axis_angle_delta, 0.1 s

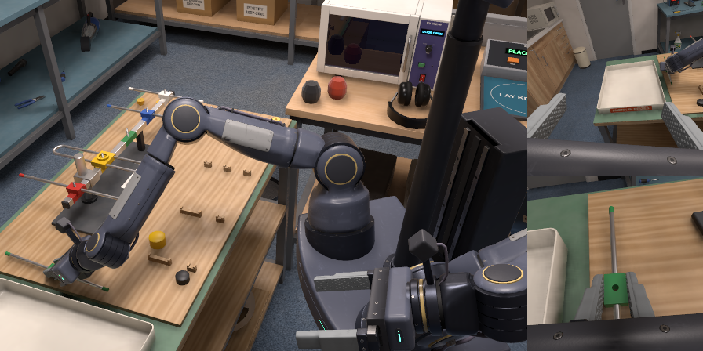R 710 -290 38, 62 -50 -60, -62 -78 0, 25. L 295 256 421, 84 -44 -31, -52 -81 -27, 110. Base. Camera 484 637 972, -23 -75 -62, -96 28 1

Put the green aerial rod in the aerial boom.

right position: 0.0 -0.1 1.1; gripper: 0.0
left position: 0.0 0.0 0.0; rotation: 0.82 -0.58 0.03 0.1
base: 0.0 0.0 0.0
